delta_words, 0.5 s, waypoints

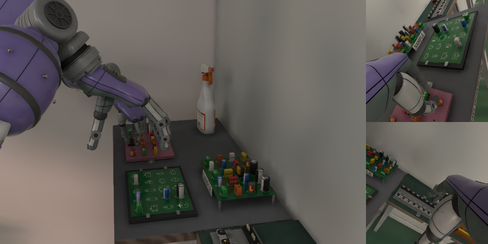R -95 261 576, 0 100 0, 99 0 15, 96, tips 15 -12 123, 21 106 124, 4 106 125, -13 107 122. L -163 481 1066, 1 100 0, -83 1 56, 12, tips 15 -28 125, 15 -66 126, 7 -43 74, -10 -40 66. Base. Camera 546, 0 37 93, 100 1 0

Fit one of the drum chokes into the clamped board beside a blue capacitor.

L down 26 near 1 cw 1 open 1t500500500i501500500m500500500r500500500 B500500500
